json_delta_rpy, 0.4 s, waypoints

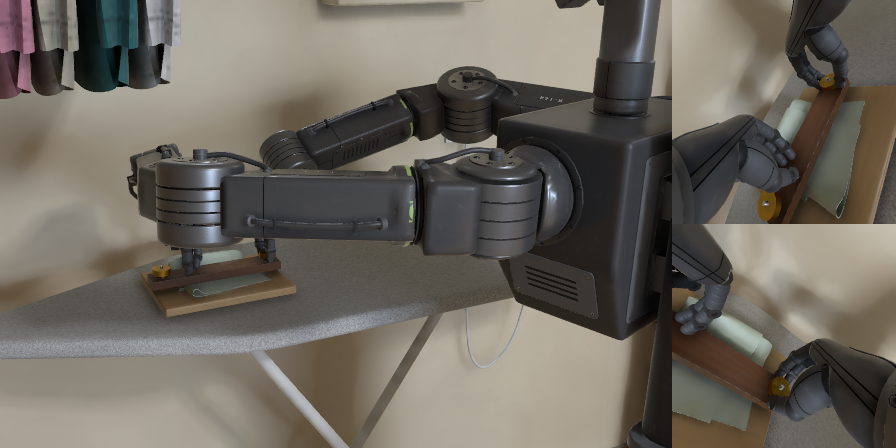R 574 124 929, 0 0 -100, 91 -43 0, 19, tips 13 23 104, 20 55 105, 5 56 105, -8 35 47, -18 35 43. L 611 248 927, 0 0 -100, -71 71 0, 9, tips 13 -28 104, 20 -49 105, 5 -50 105, -9 -33 56, -18 -33 50. Base. Camera -429 895 1405, 70 -64 -32, -68 -74 0

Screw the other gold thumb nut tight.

{"right": {"position": {"x": 1.3, "y": -0.9, "z": -0.3}, "rotation": {"roll": 0.0, "pitch": 0.3, "yaw": 0.3}, "grip": 0.36, "thumb": {"thumb_x": 0.1, "thumb_y": -6.4, "thumb_z": 0.3}, "index": {"index_x": 0.0, "index_y": 6.8, "index_z": 0.5}, "middle": {"middle_x": 0.1, "middle_y": 6.1, "middle_z": 0.4}, "ring": {"ring_x": -0.1, "ring_y": -0.8, "ring_z": 0.6}, "little": {"little_x": 0.1, "little_y": -0.5, "little_z": 1.5}}, "left": {"position": {"x": -1.4, "y": 0.3, "z": -11.5}, "rotation": {"roll": -0.1, "pitch": 0.3, "yaw": 0.0}, "grip": 0.17, "thumb": {"thumb_x": 1.9, "thumb_y": 3.1, "thumb_z": 2.0}, "index": {"index_x": 0.2, "index_y": -3.8, "index_z": 1.2}, "middle": {"middle_x": 0.8, "middle_y": -0.9, "middle_z": 1.1}, "ring": {"ring_x": 0.0, "ring_y": 0.1, "ring_z": 0.0}, "little": {"little_x": 0.2, "little_y": 0.0, "little_z": 0.1}}, "base": {"forward": -0.5, "left": -0.1, "turn_left": 0.0}}
